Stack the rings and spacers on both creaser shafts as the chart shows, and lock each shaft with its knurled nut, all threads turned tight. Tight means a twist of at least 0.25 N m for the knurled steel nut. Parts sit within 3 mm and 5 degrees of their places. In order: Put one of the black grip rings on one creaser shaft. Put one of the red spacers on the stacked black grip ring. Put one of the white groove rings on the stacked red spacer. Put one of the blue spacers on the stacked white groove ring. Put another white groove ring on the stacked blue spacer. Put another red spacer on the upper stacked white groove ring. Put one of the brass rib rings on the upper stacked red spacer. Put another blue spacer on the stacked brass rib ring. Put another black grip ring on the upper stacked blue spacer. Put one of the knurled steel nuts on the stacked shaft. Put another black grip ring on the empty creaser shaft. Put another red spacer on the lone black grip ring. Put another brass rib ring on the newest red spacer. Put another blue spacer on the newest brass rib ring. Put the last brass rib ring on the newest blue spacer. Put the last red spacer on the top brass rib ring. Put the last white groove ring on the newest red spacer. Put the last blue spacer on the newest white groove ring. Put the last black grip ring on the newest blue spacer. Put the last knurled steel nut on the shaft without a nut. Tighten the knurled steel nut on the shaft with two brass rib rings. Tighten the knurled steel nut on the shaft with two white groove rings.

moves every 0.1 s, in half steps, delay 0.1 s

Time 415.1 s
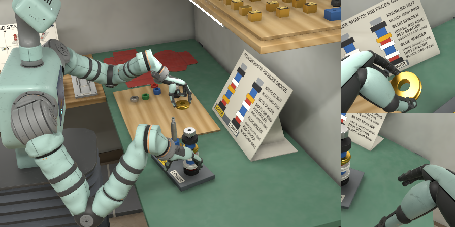C529 R500701524495594534599500514080t513490603i518589604m503590605e431715492 L500693611515593466408501462029t513489604i513433606m506463553e429688669

L440476466
L461484480e507498494
L481492491
hold
hold
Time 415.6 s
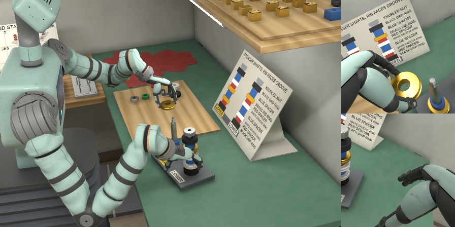C529 R500701524495594534599500514080t513490603i518589604m503590605e431715492 L489689605515593466408501462029t513489604i513433606m506463553e431687668

hold
hold
hold
L496496501
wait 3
L501496489
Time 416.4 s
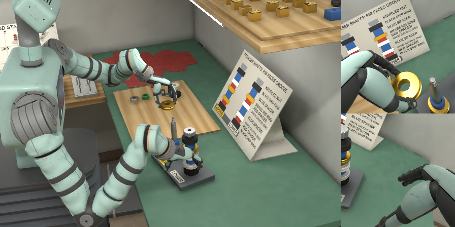C529 R500701524495594534599500514080t513490603i518589604m503590605e431715492 L488689605514593465407500462029t513489604i513433606m506463553e431687668

L507498473
L514498456498500501500
L518500447
L513512461
L506526477
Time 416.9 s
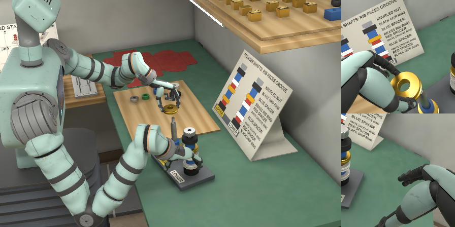C529 R500701524495594534599500514080t513490603i518589604m503590605e431715492 L492690596514593465407499462029t513489604i513433606m506463553e437687661

L500536492
L498542499
L496548501
L496554501
L498564501
